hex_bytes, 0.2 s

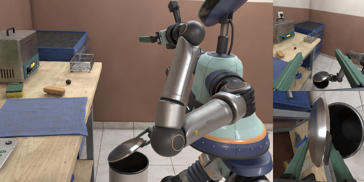R 45 866 1456, -66 69 29, 64 72 -28, 47. L 64 162 966, -38 19 90, 88 -21 42, 80. Camera 1364, 1 35 94, 100 -3 0

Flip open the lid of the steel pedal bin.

7F35AB7EC7888707F88FD800800800800800800000
